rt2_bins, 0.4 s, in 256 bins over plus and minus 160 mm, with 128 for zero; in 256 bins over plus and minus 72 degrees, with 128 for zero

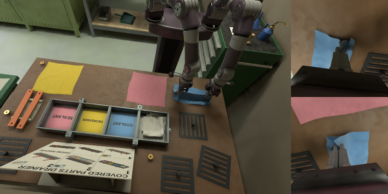R 481 29 50, 1 0 -100, -100 5 -1, 6. L 490 205 50, 0 0 -100, 100 -5 0, 2. Base. Camera 1027 -207 812, -53 2 -85, -9 99 8

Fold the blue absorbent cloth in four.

0 128 128 150 128 128 133 243 122 128 150 128 128 133 251 128 128 128
